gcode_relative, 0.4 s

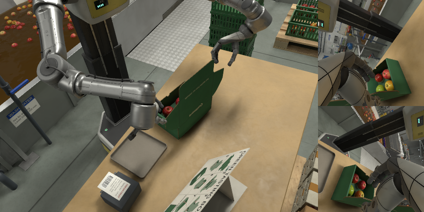R 658 -208 1060, 15 50 -85, -95 31 2, 43, tips 14 21 134, 25 81 135, 6 80 135, -11 82 132. L 646 216 1059, 18 -49 -85, 93 37 -1, 43, tips 14 -21 134, 25 -81 136, 6 -80 135, -12 -81 131. Base. Camera 1143 -580 1812, -52 41 -75, 69 72 -10

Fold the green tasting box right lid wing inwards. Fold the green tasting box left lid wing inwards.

T1 G91 G1 X4.5 Y9.7 Z-14.5 A0.0 B0.0 C0.0 S34.2
T1 M100 (thumb) 0.8 4.1 0.2
T1 M100 (index) 0.0 -5.1 0.0
T1 M100 (middle) 0.0 -3.9 0.0
T1 M100 (ring) 0.0 -7.3 0.0
T2 G91 G1 X3.9 Y-7.7 Z-15.2 A-0.4 B0.3 C0.0 S32.7
T2 M100 (thumb) 1.3 -4.0 0.1
T2 M100 (index) 0.0 7.8 0.0
T2 M100 (middle) 0.0 6.1 0.0
T2 M100 (ring) 0.0 6.1 0.0
